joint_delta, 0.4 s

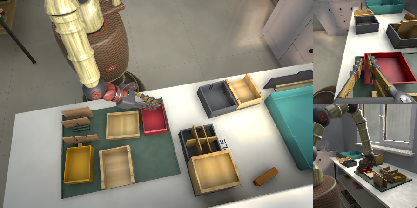R joints 18 27 28 108 82 51 22, 567 49 47, 31 70 -64, 91 -41 0, 18. Torso joints 164. Camera 939 -173 853, -40 25 -88, 55 84 -1

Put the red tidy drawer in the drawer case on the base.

R499502501499502499498482
